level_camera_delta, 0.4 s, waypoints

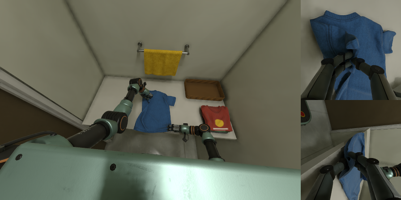R 141 752 229, -88 44 20, -43 -90 10, 0, tips 0 -6 146, 12 1 146, -12 6 148. L -12 730 497, 37 92 12, 91 -33 -25, 0, tips 0 8 145, 12 -3 146, -12 -3 147. Base. Head 5 57. Camera 790, 0 84 54, 100 0 0

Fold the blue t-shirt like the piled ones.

Rt500531480i500477486m500473485 L519514501504509492500t500471482i500522487m500524486 B500500500
